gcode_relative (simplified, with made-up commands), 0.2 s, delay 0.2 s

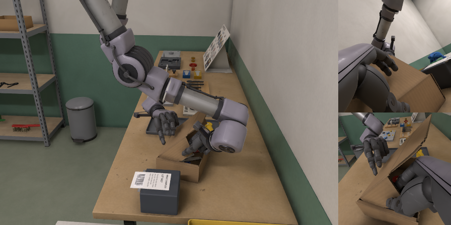R 325 -106 934, -66 1 -75, 0 100 1, 0, tips 16 38 124, 21 51 126, 5 50 125, -12 43 56, -28 40 51. L 229 -5 914, 43 -68 -59, -44 41 -80, 65, tips 15 -7 124, 24 -87 125, 5 -87 125, -11 -40 66, -27 -38 60. Base. Camera 480 -883 1468, -24 86 -44, 96 27 0

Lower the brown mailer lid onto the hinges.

T1 M100 (thumb) -1.2 -6.7 2.5
T1 M100 (index) 0.2 3.0 1.2
T1 M100 (middle) 0.0 3.9 2.0
T2 G91 G1 X0.4 Y-0.1 Z0.4 A0.0 B0.0 C0.0 S65.5
